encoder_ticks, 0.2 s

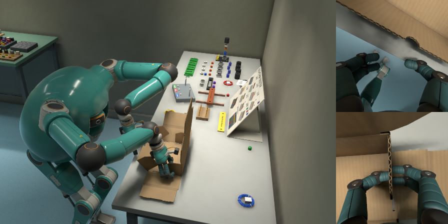R joints 112 62 -82 115 -114 73 -14, 557 -116 4, 41 4 -91, 12 -99 1, 0, tips 0 -8 128, 12 7 131, -12 7 126. L joints 128 31 -86 122 -91 87 60, 343 -27 17, 17 10 -98, 53 -85 0, 49, tips 0 34 130, 12 -32 131, -12 -32 131. Torso joints 350. Base. Camera 844 -1061 943, -27 80 -53, 94 34 3
3320,2757,1110,3353,752,2881,1891,0,0,-8,128,12,7,131,-12,7,126,3508,2401,1072,3432,1016,3035,2733,49,0,34,130,12,-32,131,-12,-32,131,350,0,0,2048

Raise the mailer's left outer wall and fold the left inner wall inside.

3307,2753,1101,3349,741,2870,1893,0,0,4,121,12,-5,124,-12,-1,125,3501,2413,1069,3401,1012,3034,2695,49,0,34,130,12,-32,131,-12,-32,131,350,0,0,2048
